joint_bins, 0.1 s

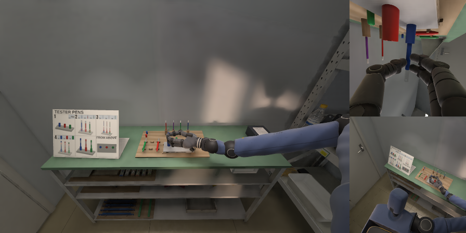R joints 85 65 -121 125 24 -9 -22, 746 -130 973, 66 74 -14, -75 66 -2, 5, tips 0 -13 176, 15 14 178, -15 14 178. Torso joints 663. Head -13 32. Camera 143 -27 1500, 83 -18 -53, -22 -98 0

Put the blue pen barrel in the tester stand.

125 127 128 127 130 129 126 0 128 128 128 128 128 128 128 128 128 128 128 128
